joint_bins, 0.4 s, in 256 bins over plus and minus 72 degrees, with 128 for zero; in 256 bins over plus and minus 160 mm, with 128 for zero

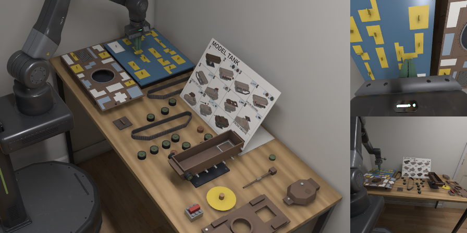R joints -16 45 79 0 55 107, 596 88 911, 0 0 -100, -100 1 0, 1. Torso joints 462. Base. Camera -302 -1422 2102, 44 58 -68, 82 -56 5

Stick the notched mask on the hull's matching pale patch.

137 114 155 128 114 119 0 128 128 128 128
